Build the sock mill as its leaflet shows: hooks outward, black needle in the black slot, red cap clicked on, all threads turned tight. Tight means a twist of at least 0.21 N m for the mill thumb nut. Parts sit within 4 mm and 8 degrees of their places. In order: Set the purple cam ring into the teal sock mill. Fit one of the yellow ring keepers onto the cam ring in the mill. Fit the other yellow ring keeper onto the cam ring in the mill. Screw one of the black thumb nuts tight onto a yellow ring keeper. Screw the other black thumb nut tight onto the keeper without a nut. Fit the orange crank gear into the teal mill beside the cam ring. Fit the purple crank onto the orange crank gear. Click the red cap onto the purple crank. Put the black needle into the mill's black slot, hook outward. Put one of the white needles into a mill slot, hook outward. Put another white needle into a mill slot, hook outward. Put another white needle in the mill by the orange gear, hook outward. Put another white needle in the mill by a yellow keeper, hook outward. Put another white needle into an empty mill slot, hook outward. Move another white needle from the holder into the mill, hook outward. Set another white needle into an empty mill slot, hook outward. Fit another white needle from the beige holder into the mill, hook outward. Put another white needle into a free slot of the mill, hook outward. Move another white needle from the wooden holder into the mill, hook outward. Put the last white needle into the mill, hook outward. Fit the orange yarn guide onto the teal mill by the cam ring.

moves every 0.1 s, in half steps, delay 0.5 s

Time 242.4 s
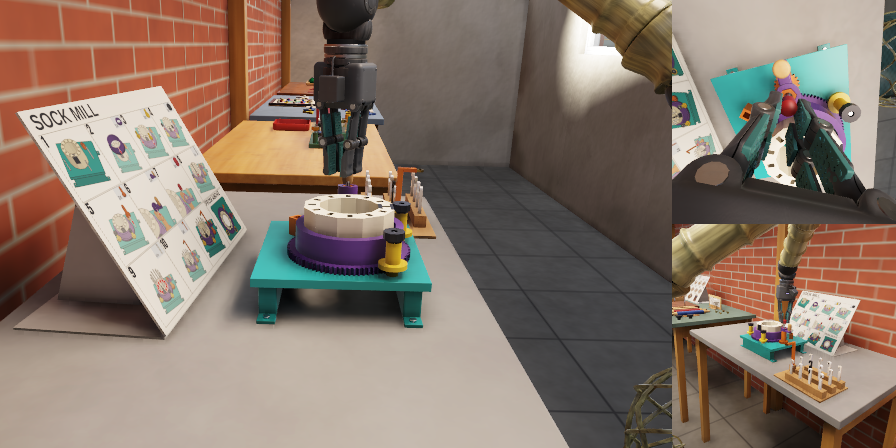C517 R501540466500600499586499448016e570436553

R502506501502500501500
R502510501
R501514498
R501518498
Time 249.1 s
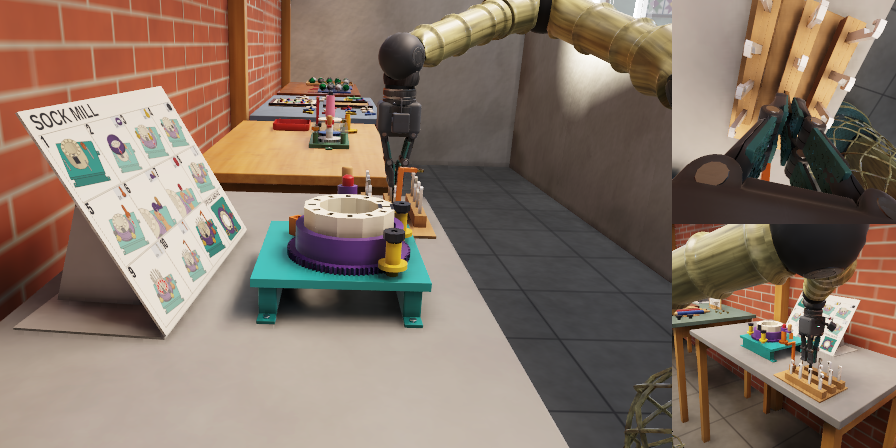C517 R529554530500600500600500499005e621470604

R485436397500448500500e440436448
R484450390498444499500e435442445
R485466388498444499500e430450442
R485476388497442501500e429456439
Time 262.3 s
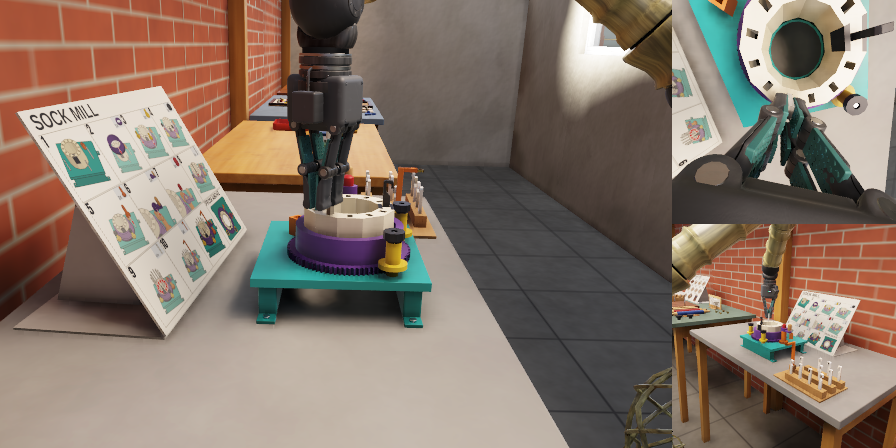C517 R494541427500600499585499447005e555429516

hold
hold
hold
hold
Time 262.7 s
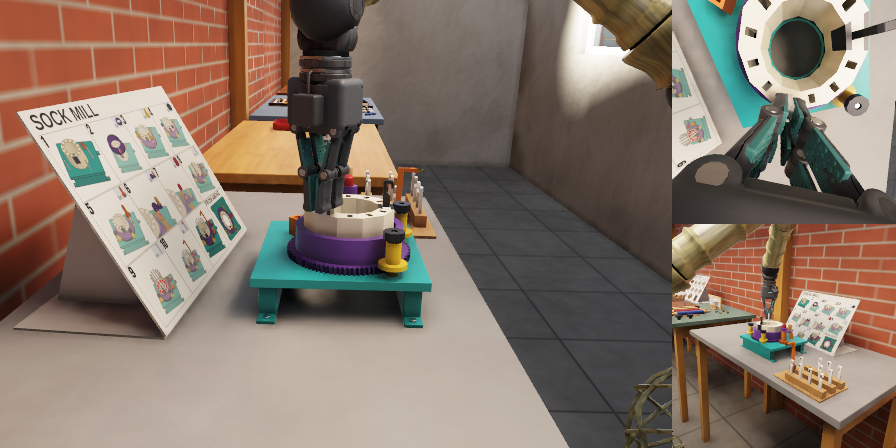C517 R494541427500600499585499447005e555429516

hold
R500486500
R500470500
R500456500
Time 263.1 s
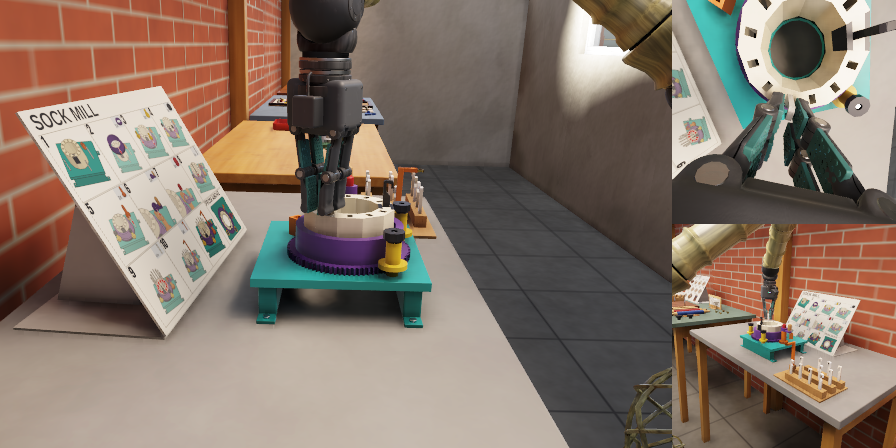C517 R494542427500600499585499447012e555429516

R502450504e518484513
R509440524500496500500e530482533
R520436550500492500503e542480556
R532444581500486500500e553484581
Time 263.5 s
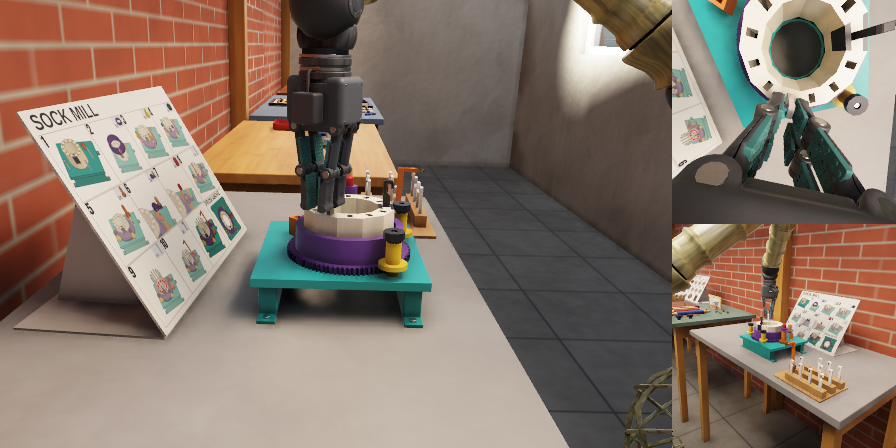C517 R493539427500600499585499447012e556428516

R541458602500482500500e561492599
R544472613501482498500e563500607
R545480615501482498504e566510607
R545488615503480499500e569518606
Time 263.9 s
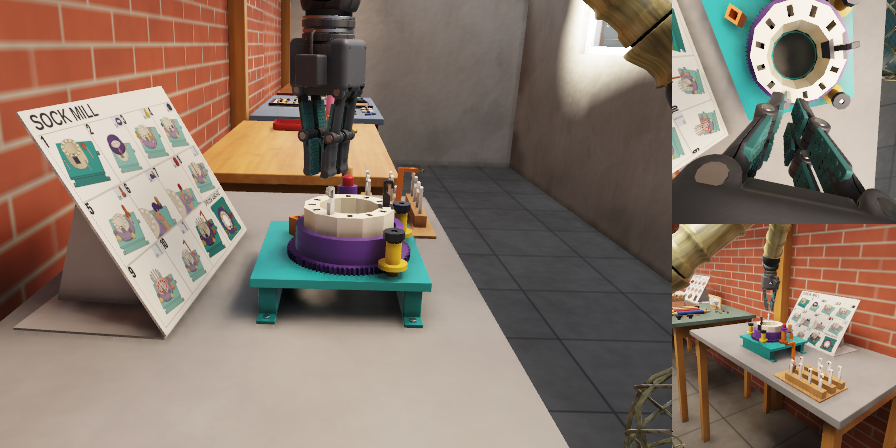C517 R495527433500600499586499450015e562424523

R547496616503480499500e570526604
R547504616501480498500e571532602
R547512616501480498505e573538599
R543520614503482499500e573546594
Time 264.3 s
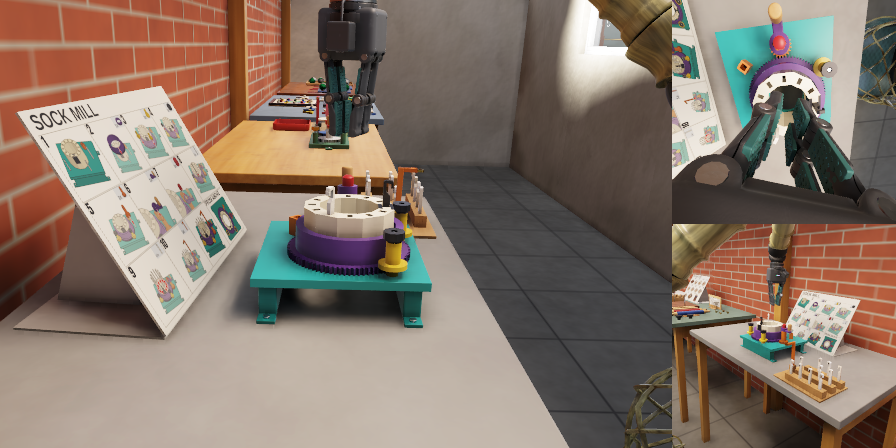C517 R504519456500600498592500461019e576424546

R544528613503482499500e572556592
R543540610501482498500e571562586
R543552607501482498500e569568581
R538568595503484499500e557572569
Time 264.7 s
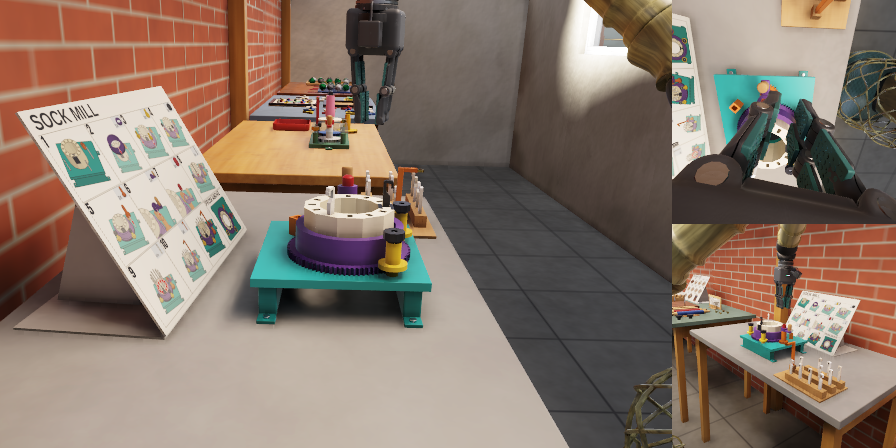C517 R514520481500600499597500475024e592431568

R532580581503486499500e547574559
R524586559503490499500
R515586538501494498500
R509568517
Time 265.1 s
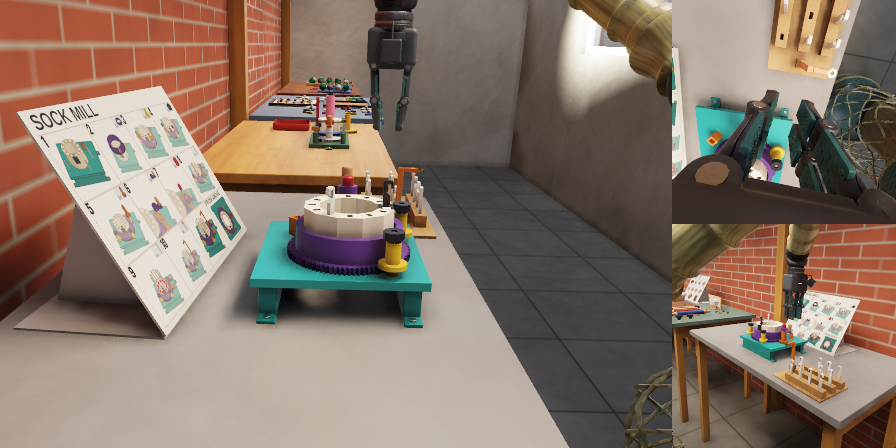C517 R523528504500600499599500488024e607444587

R505556507503498499500
R499558506
R493552508
hold
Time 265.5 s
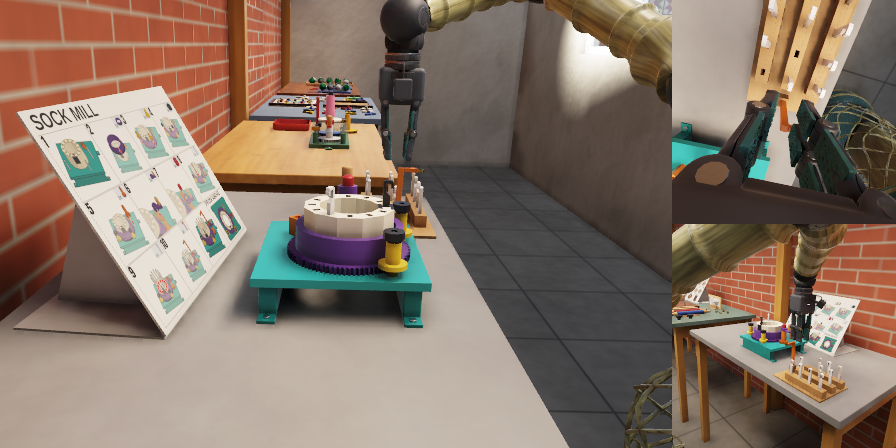C517 R528544518500600499600500496024e614457597

hold
hold
hold
hold
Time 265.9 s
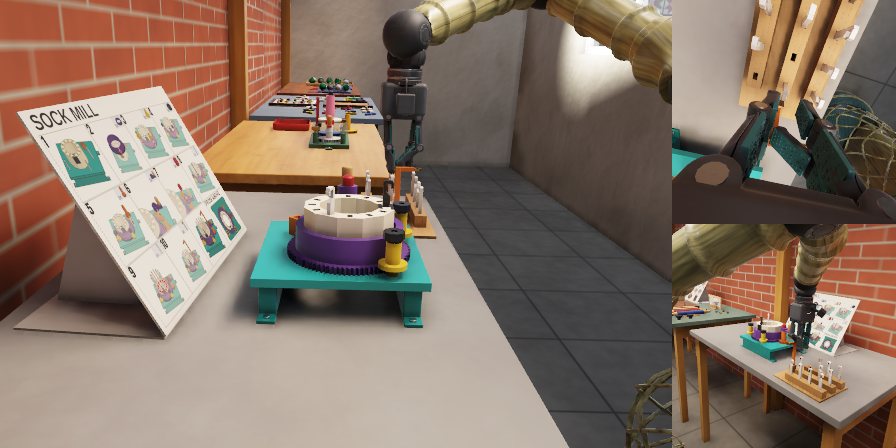C517 R529550519500600498600500498019e615460598

hold
hold
hold
hold
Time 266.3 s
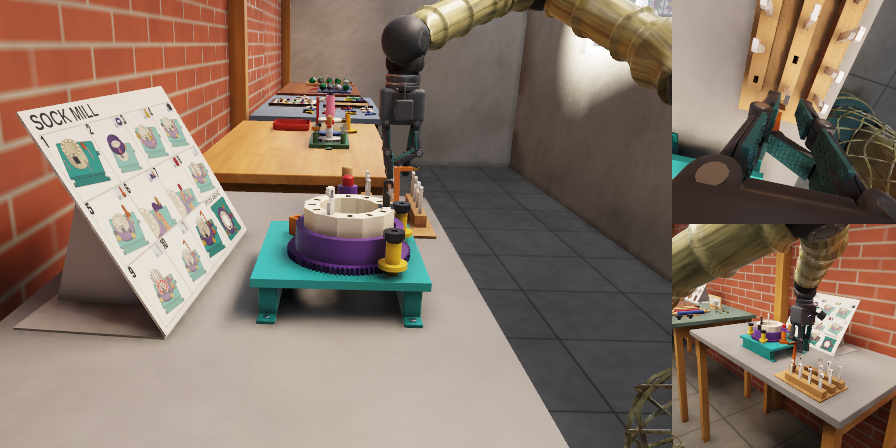C517 R528550519499600498600501497020e614460598

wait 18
R502544501e482512499
R502570501505500499488e467514493
R501580503506500497500e464510491
R502574501505500496490
R501532498503500499465
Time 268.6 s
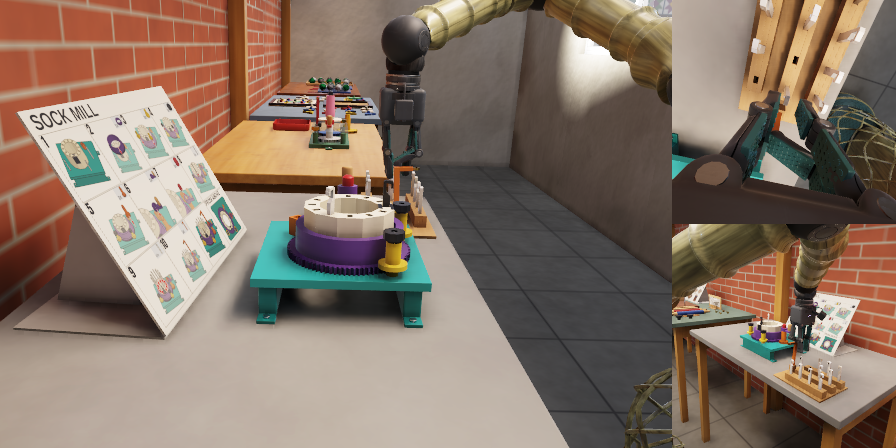C517 R529550519499600499600501497020e614459598

hold
hold
hold
hold
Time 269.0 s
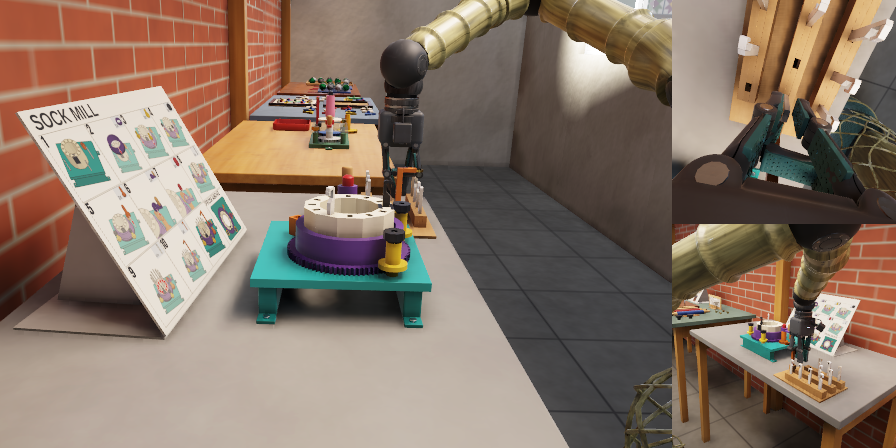C517 R528564520501600500600499497011e609463597

hold
hold
hold
hold
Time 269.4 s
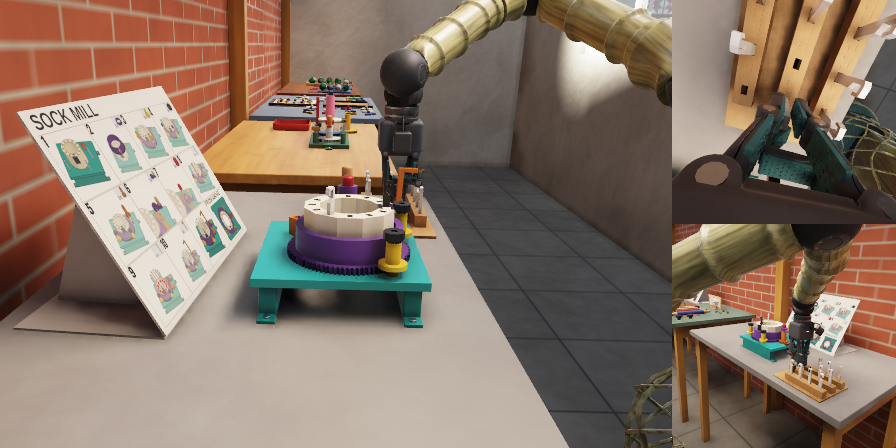C517 R529565519500600501600500497010e609462597

hold
hold
hold
hold
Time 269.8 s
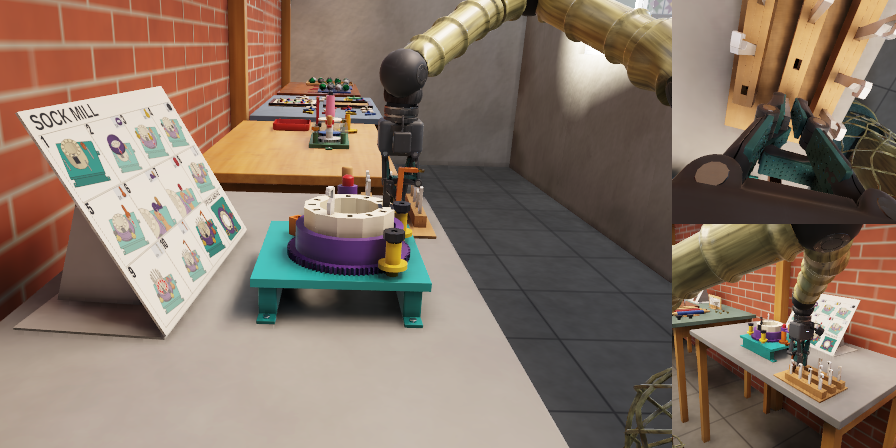C517 R529564519500600501600500497010e609462597

hold
hold
hold
hold
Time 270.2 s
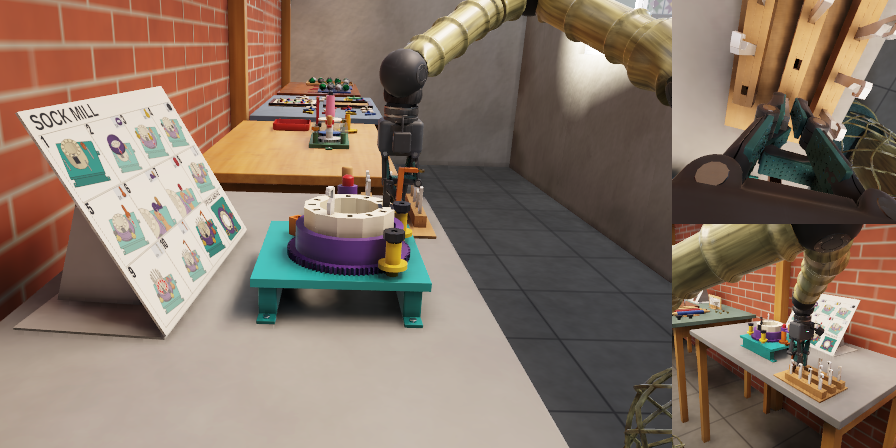C517 R529564519500600501600500497010e609463597

hold
hold
hold
hold
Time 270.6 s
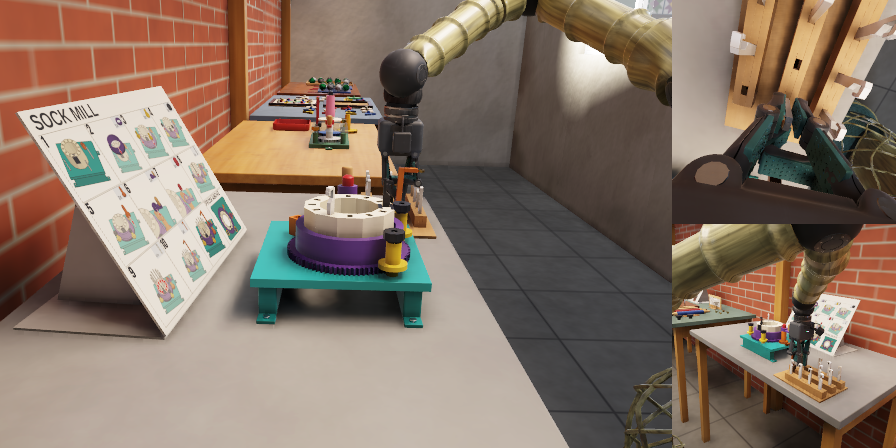C517 R529564519500600501600500497010e609463597

hold
hold
hold
hold
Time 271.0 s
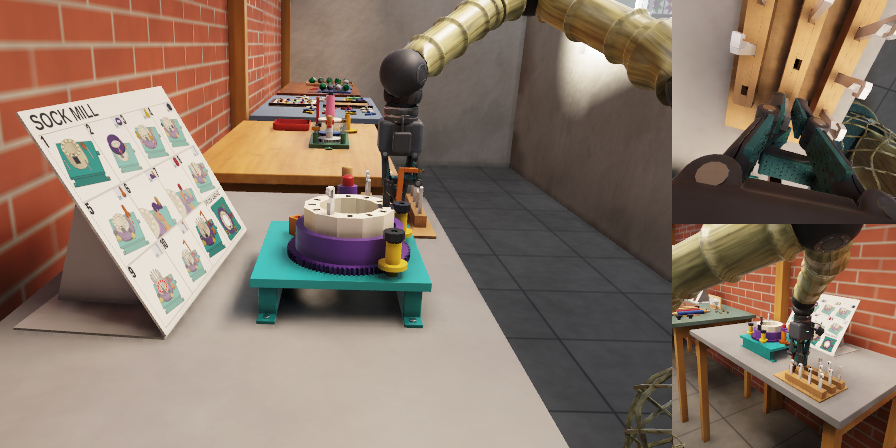C517 R529565519500600501600500497010e609463597

hold
hold
hold
hold
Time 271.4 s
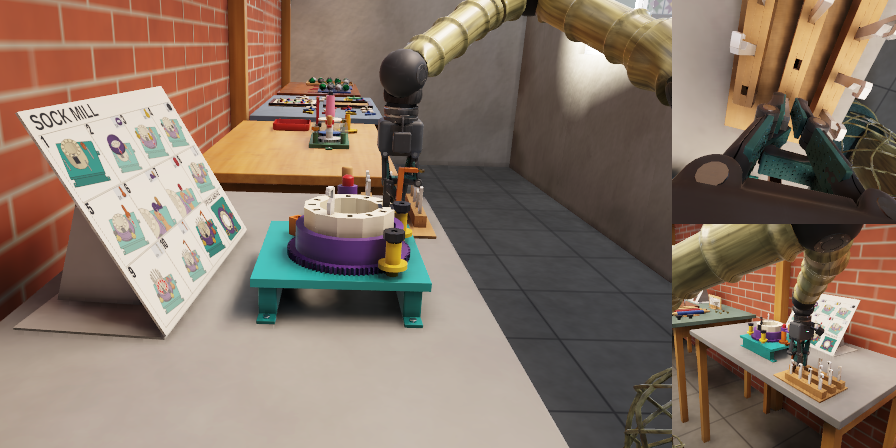C517 R529565519500600501600500497010e609463597

hold
hold
hold
hold
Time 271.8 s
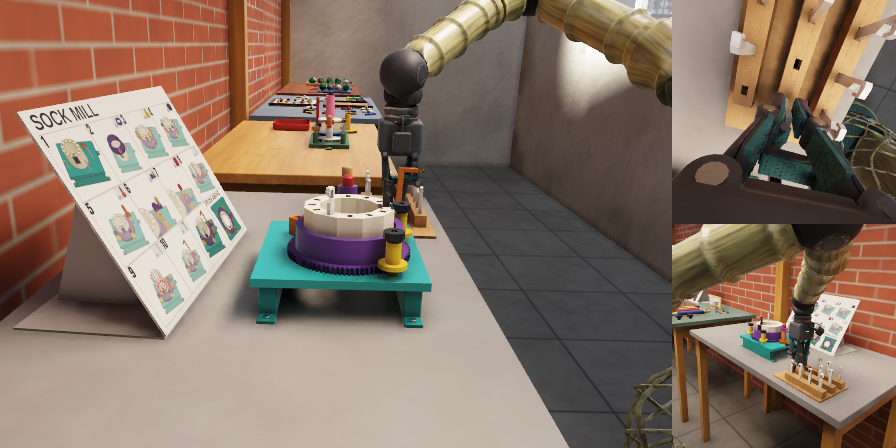C517 R529565519500600501600500497010e609463597

hold
hold
hold
hold
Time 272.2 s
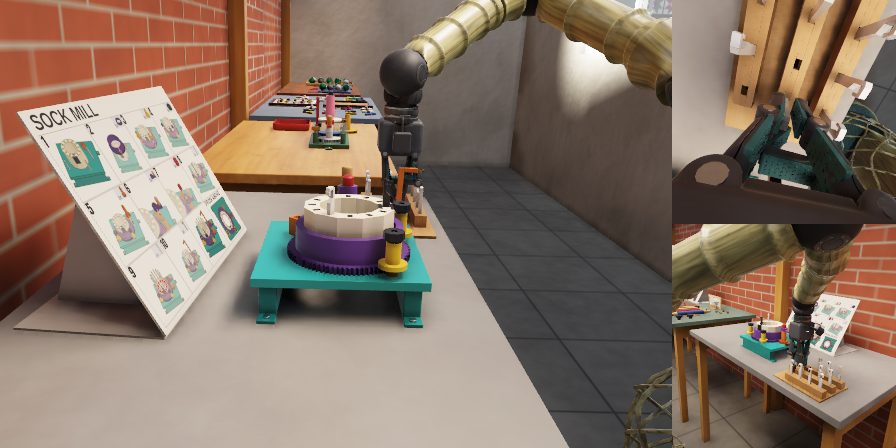C517 R529565519500600501600500497010e609463597

hold
hold
hold
hold
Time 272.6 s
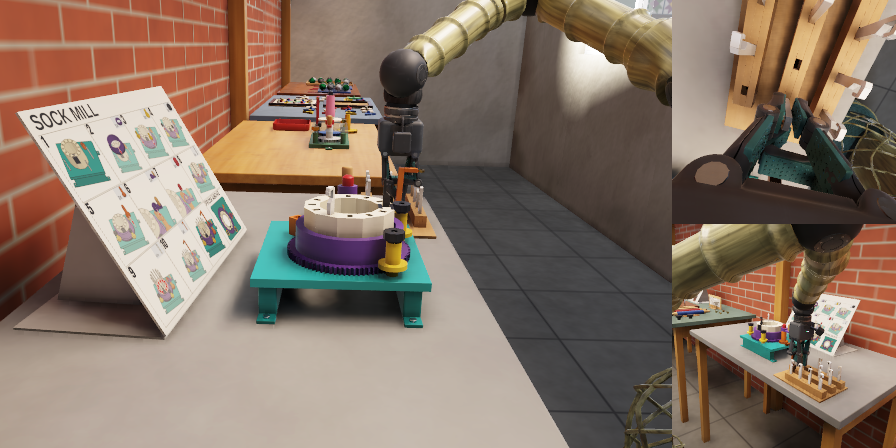C517 R529565519500600501600500497010e609463597

hold
hold
hold
hold
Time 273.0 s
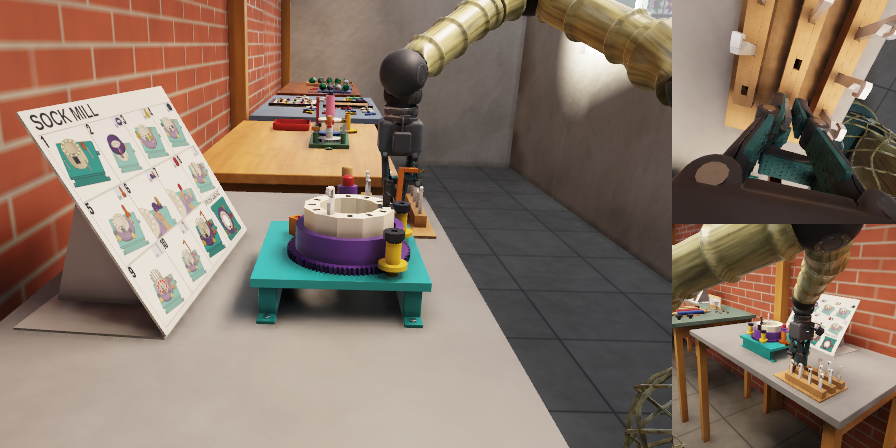C517 R529565519500600501600500497010e609463597

hold
hold
hold
hold
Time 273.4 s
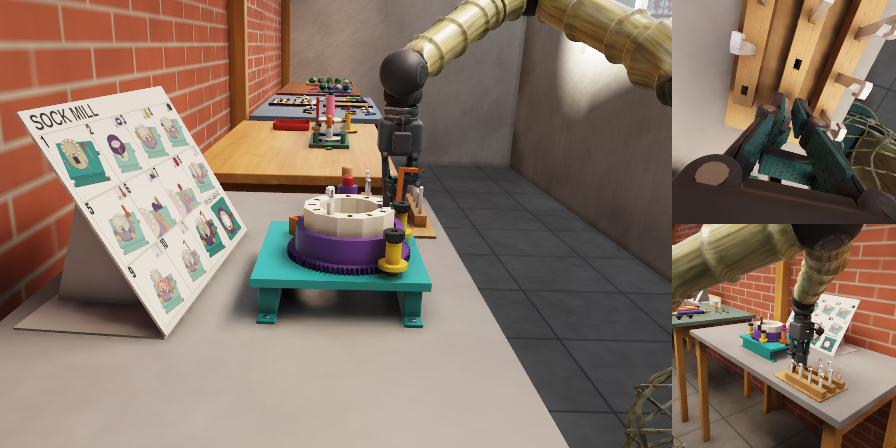C517 R529565519500600501600500497010e609463597

hold
hold
hold
hold
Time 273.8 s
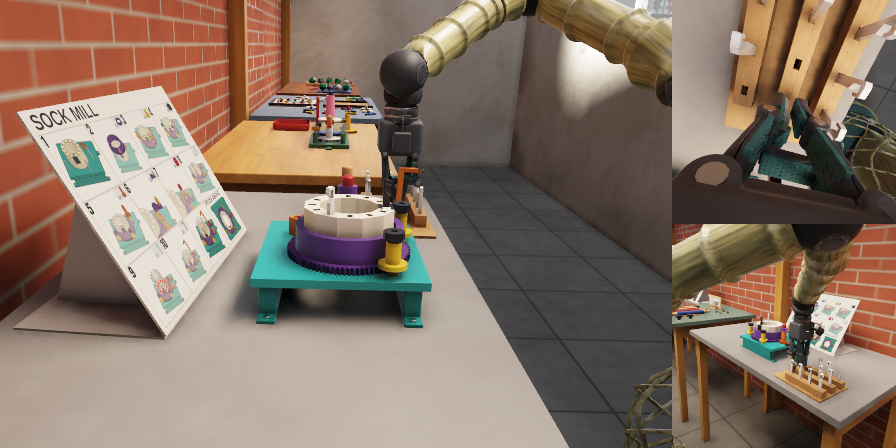C517 R529565519500600501600500497010e609463597

hold
hold
hold
hold
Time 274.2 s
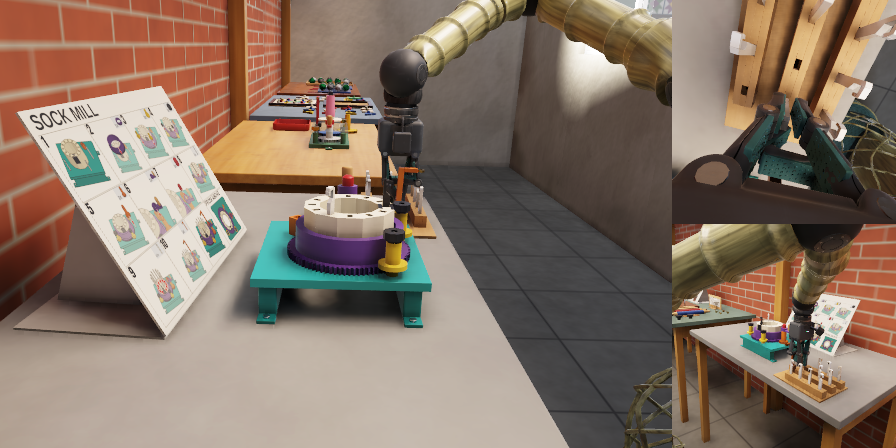C517 R529565519500600501600500497010e609463597

hold
hold
hold
hold
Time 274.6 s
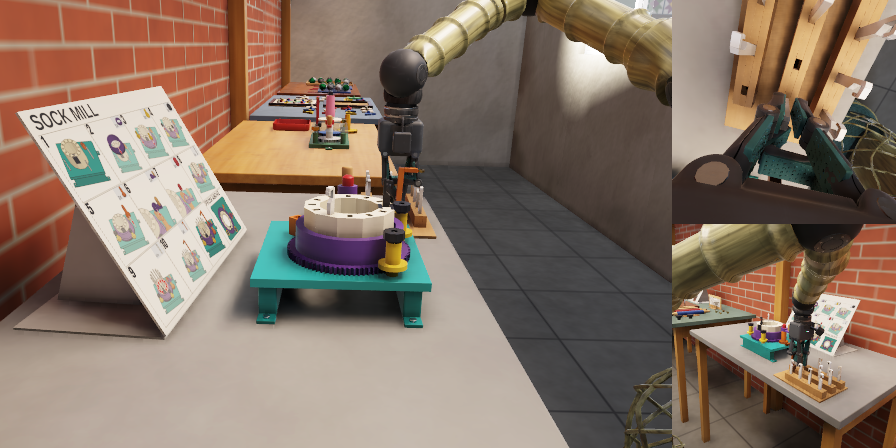C517 R529565519500600501600500497010e609463597

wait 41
R499486497
R499468497
R501456498
R500454500
R498462499498500499500e513500505
R499468497e510500503
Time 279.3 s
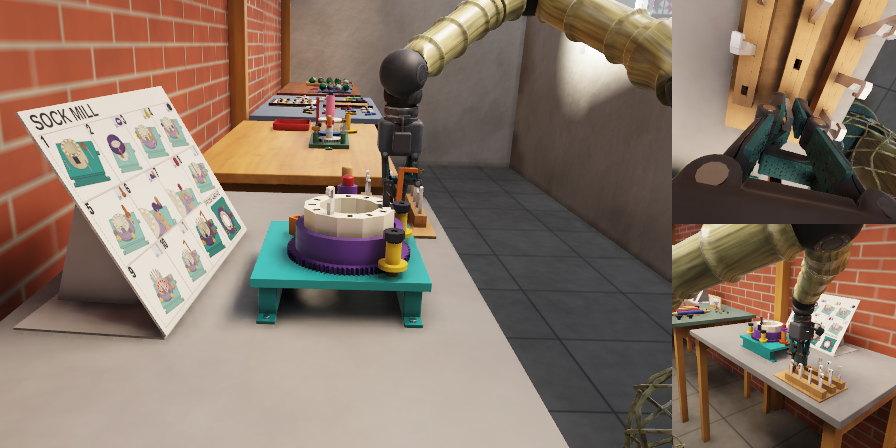C517 R529564519500600501600500497010e609462597

R501482498
R501492498
hold
hold
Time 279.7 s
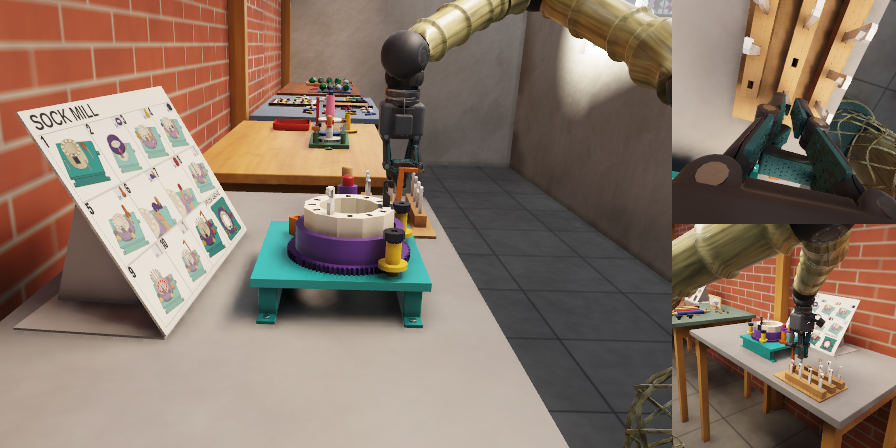C517 R529555519500600500600500497010e612460597

hold
hold
hold
hold
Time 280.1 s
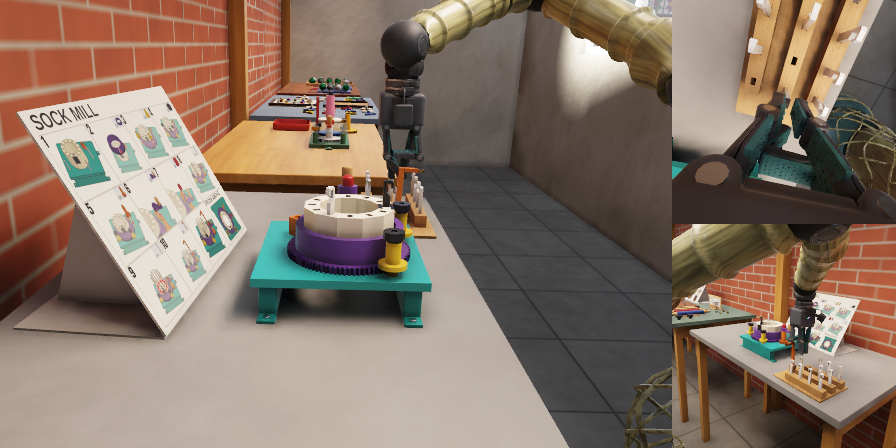C517 R529552519500600500600500497010e613460598

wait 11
R498522499499500502500
R498546499
R498552499
R499538497
R501520498
hold
hold
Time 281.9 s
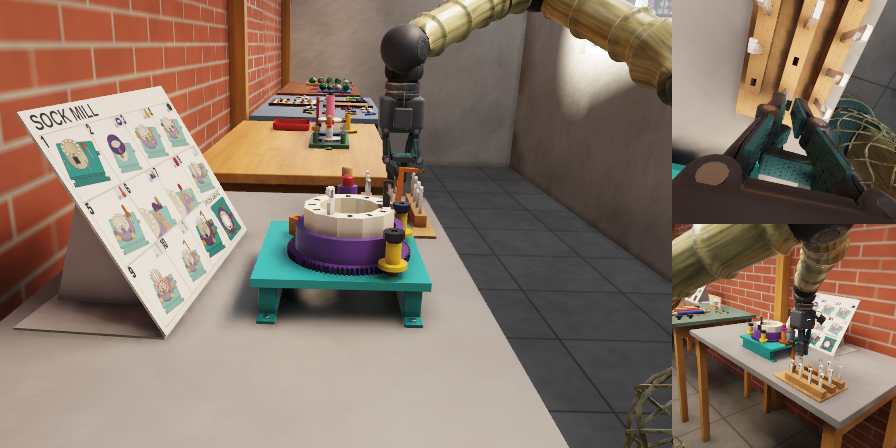C517 R529557519500600499600500497010e612461597

hold
R501500498502500501500
hold
hold
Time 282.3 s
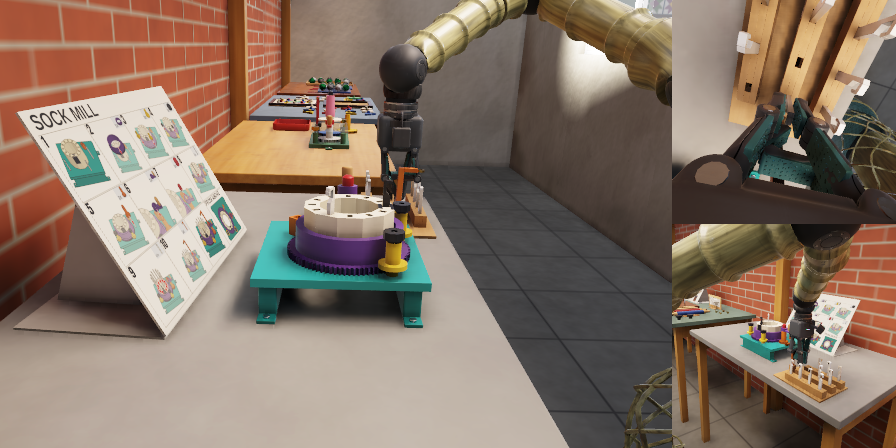C517 R528563519500600499600500497010e610462597

hold
hold
hold
hold
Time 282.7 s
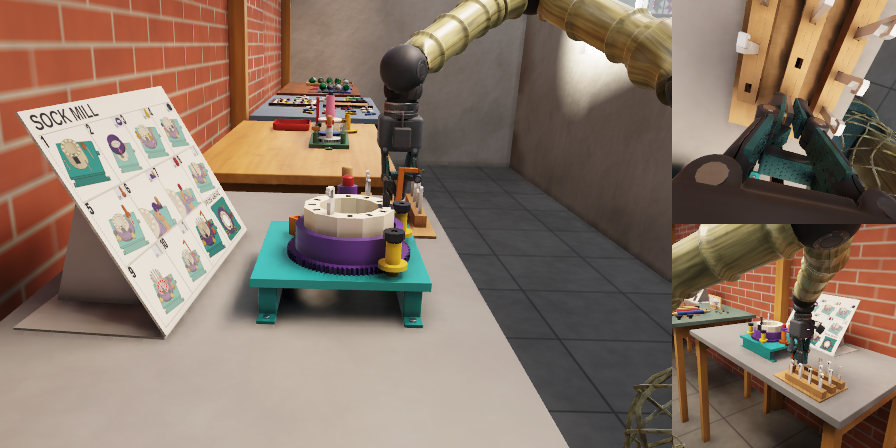C517 R528563519499600500600501497010e610462597

hold
hold
hold
hold
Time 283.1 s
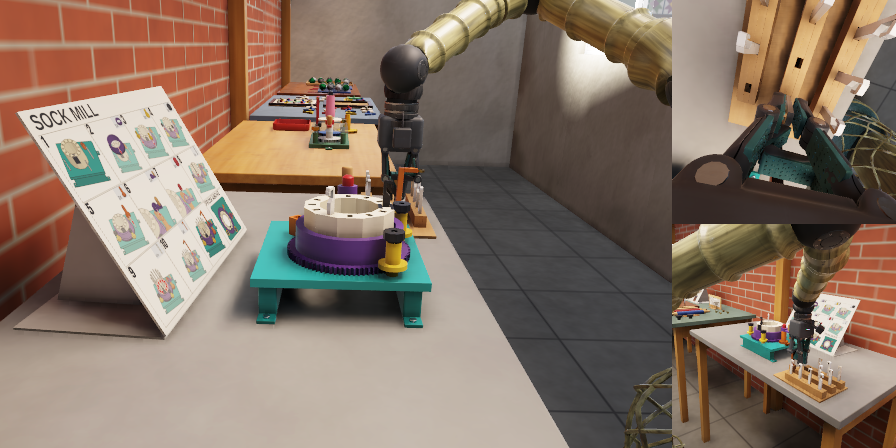C517 R528563519499600500600501497010e610462597

hold
hold
hold
hold
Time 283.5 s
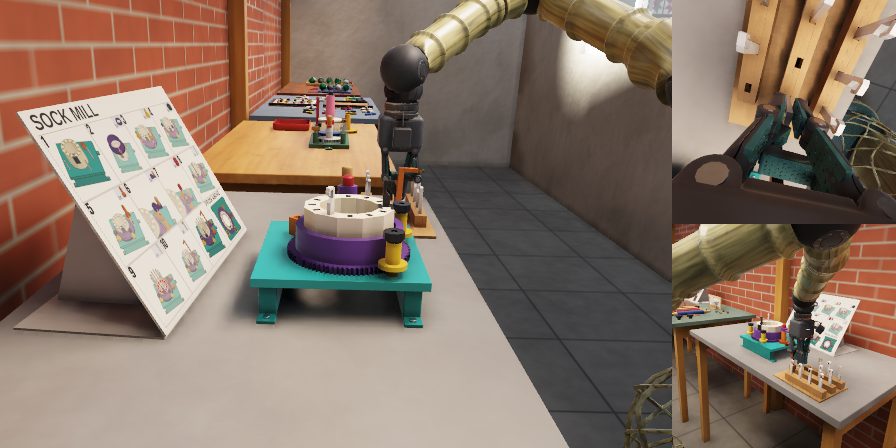C517 R528563519499600500600501497010e610462597

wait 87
R500488500e506508506
R500474500e510500503
R501464498e512494502
R501462498e512490500
R501466498
R500474500499500497500
R501484498
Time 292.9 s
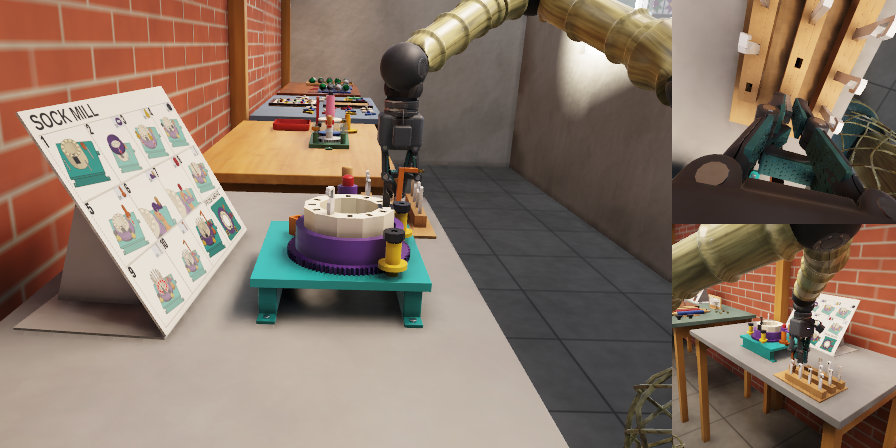C517 R528560519499600500600501497010e611462598

hold
hold
hold
hold
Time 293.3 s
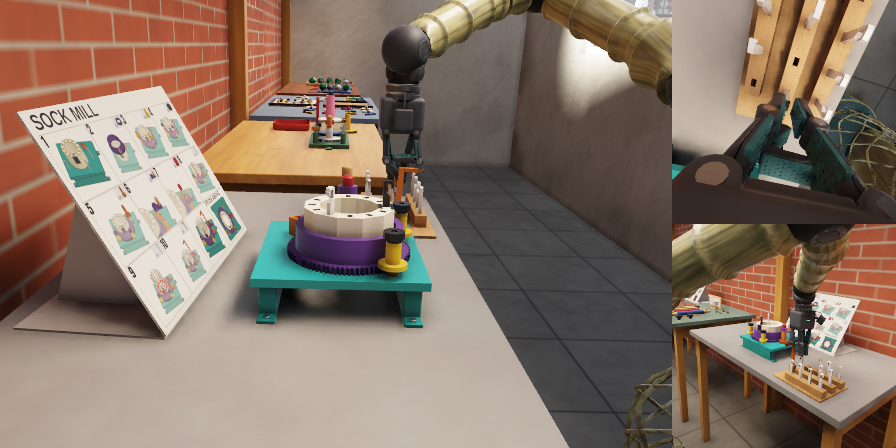C517 R529553519500600500600500497010e613460598

hold
hold
R500498500
hold
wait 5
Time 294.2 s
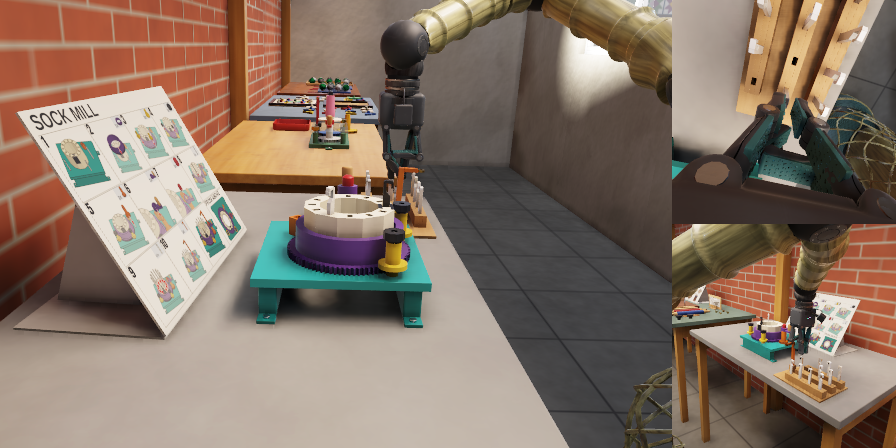C517 R529552519500600500600500497010e613460598

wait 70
R501500507502500501510
R500500516501500503520
R500500516
R500500512500500500511
hold
R500498500
R500498500
hold
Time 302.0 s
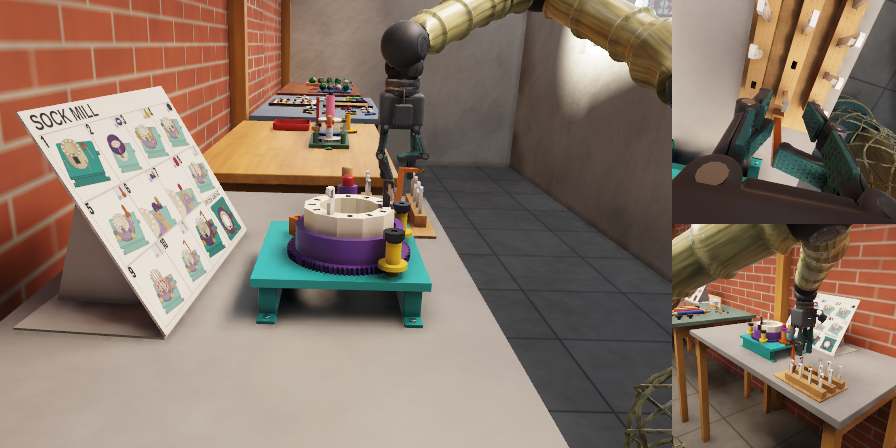C517 R529552522499600500600501497041e615461599

hold
hold
hold
hold
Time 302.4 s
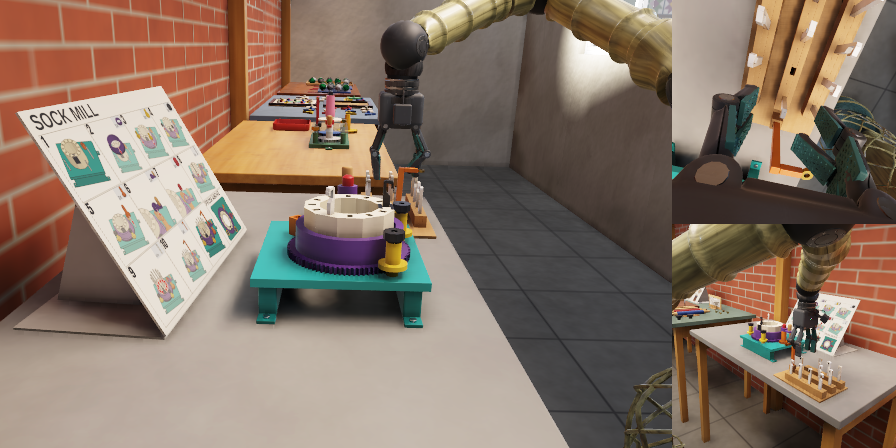C517 R529552523499600500600501497065e616461599

R501500498500500500460
R501500498500500500460
R501500498500500500460
R500498500500500500474
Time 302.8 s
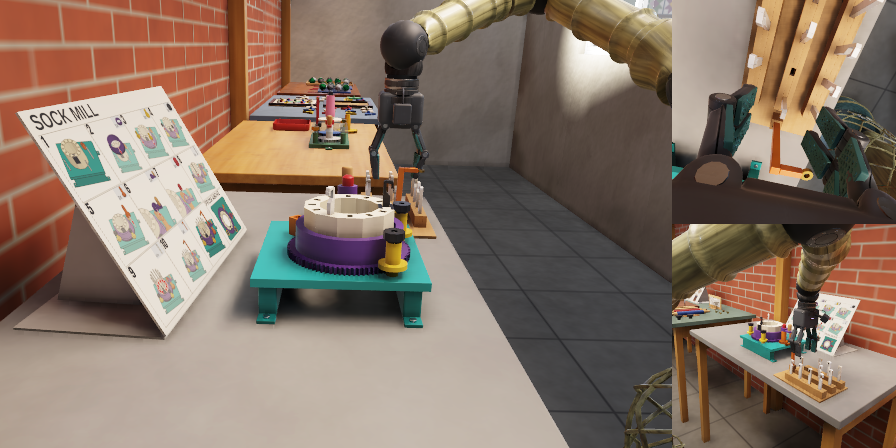C517 R528552523499600500600501497069e616461599

hold
hold
hold
R499500497
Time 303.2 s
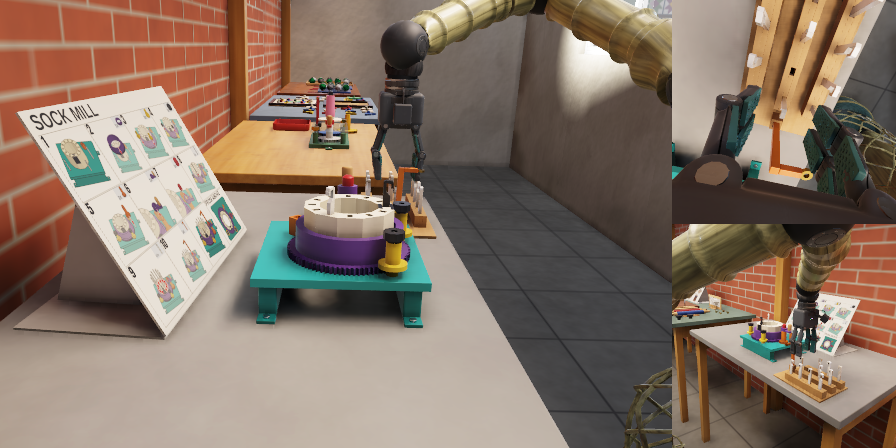C517 R529552523499600500600501497036e616461599

hold
hold
hold
R501520487
R500542475500500500496e472504493
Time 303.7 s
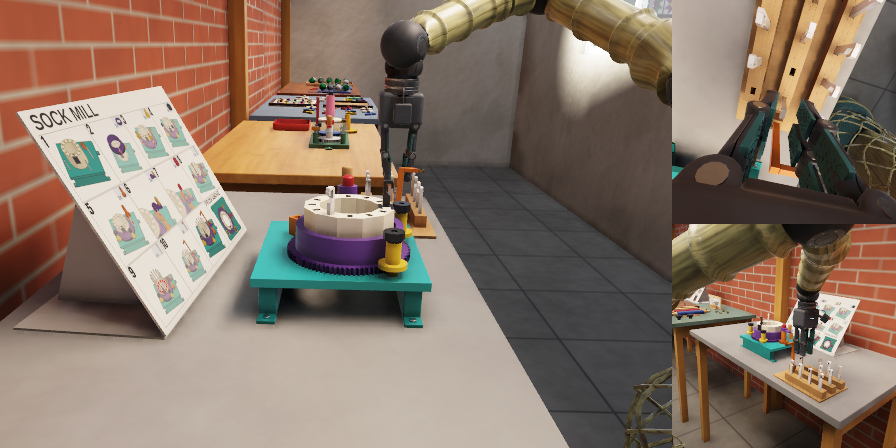C517 R528552523499600500600501497023e616461599

R498550478
R500542491
R503524499
hold
hold
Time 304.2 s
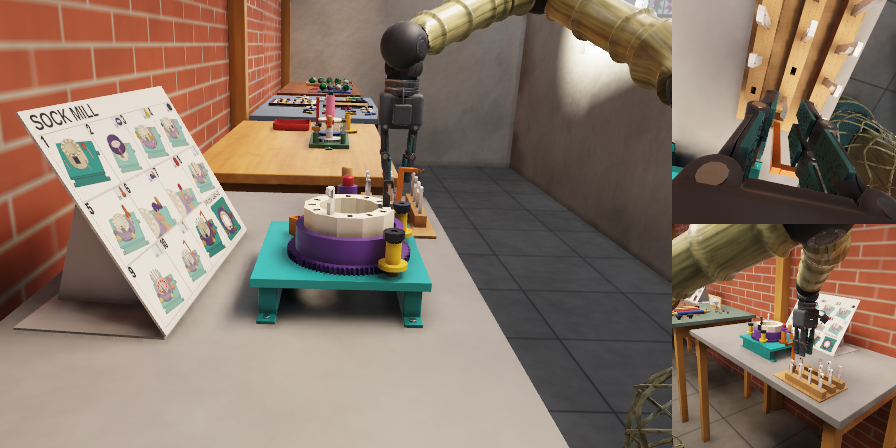C517 R529555521499600500600501497023e612461598

R501498498500500500480
hold
hold
hold
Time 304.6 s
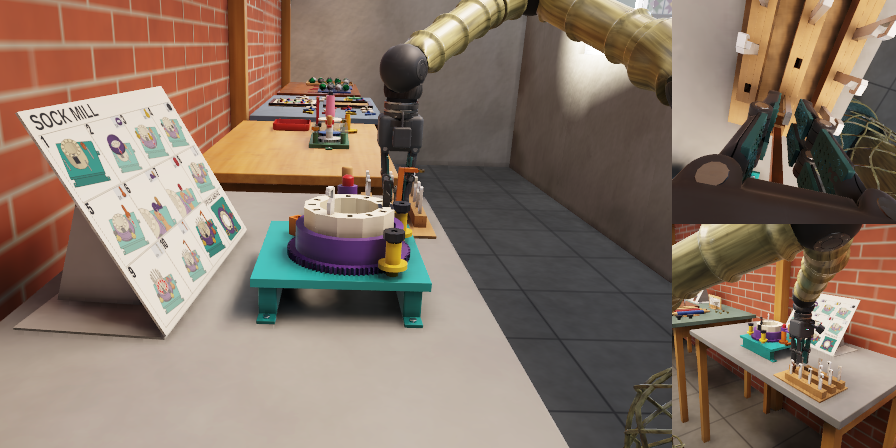C517 R528563519500600500600500497019e610462597

hold
hold
R499484497
R499464497
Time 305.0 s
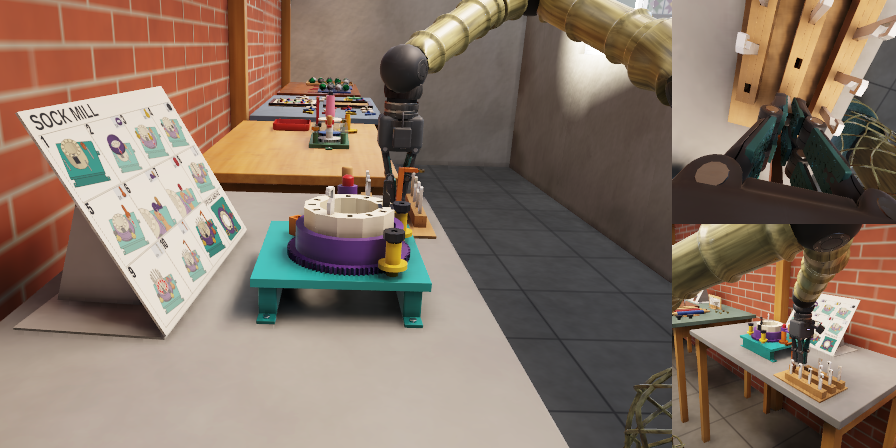C517 R529563519500600500600500497005e610462597

R500446500
R500438500e521490503
R501428498e521488503
R499422497e519480499
R497418489500498500500e512470491
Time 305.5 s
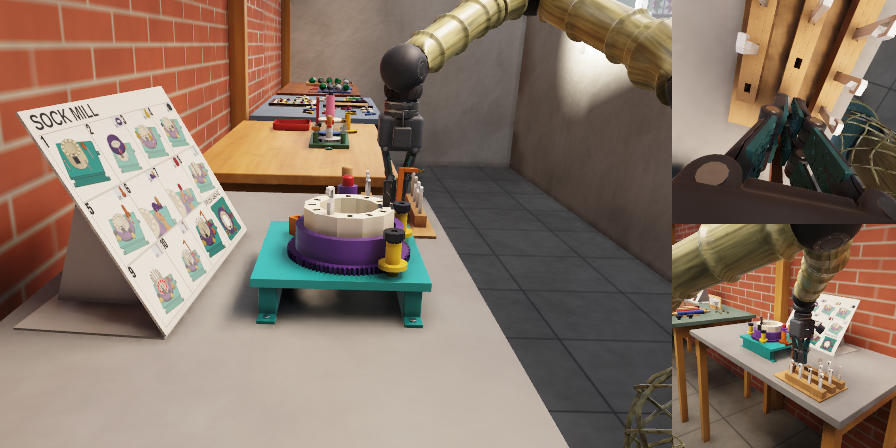C517 R528560519500600500600500497005e611461597

R496416475500496500500e503464483
R491416451501492498500e481450469
R484420427501488498500
R479434408500484500500
